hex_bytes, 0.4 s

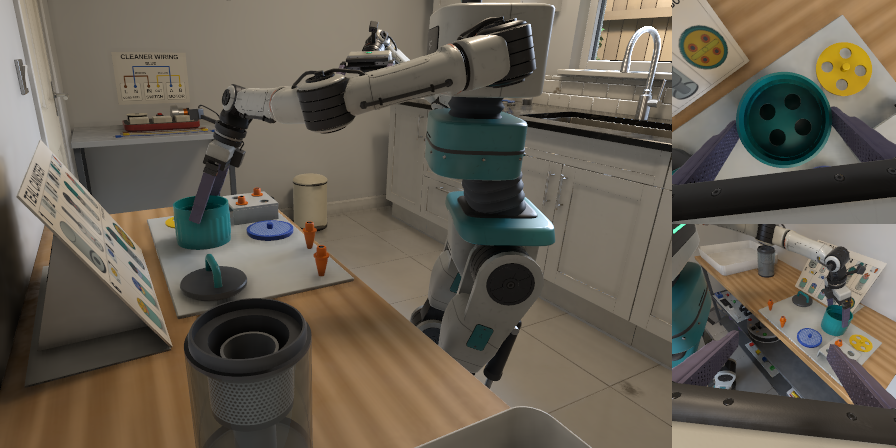R 63 94 1362, -26 48 -83, -95 4 32, 128. L -302 340 1035, -38 93 0, 1 0 100, 128. Camera 429, 0 34 94, 100 -1 0

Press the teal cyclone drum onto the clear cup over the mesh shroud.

8008008008008008000008497F983A800800800500
